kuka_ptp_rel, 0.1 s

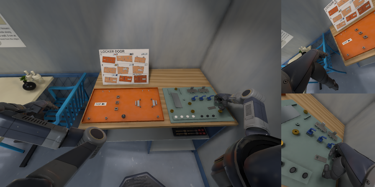R joints 78 54 -49 52 56 -63 -34, 455 -637 56, -4 0 -100, 98 -19 -4, 19, tips 17 23 107, 17 70 108, 6 44 74, -10 41 66, -22 39 60. L joints -12 50 55 113 -17 -114 -53, 449 349 222, 0 0 -100, -100 0 0, 96, tips 15 12 123, 21 -106 124, 4 -106 125, -13 -107 122, -28 -104 102. Torso joints 606. Base. Camera 112 -17 667, 67 -13 -73, -19 -98 0

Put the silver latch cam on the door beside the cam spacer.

R: PTP_REL {A1 -0.28, A2 0.17, A3 0.39, A4 -0.96, A5 1.38, A6 -0.15, A7 -2.91}
R: GRIP(14.5)
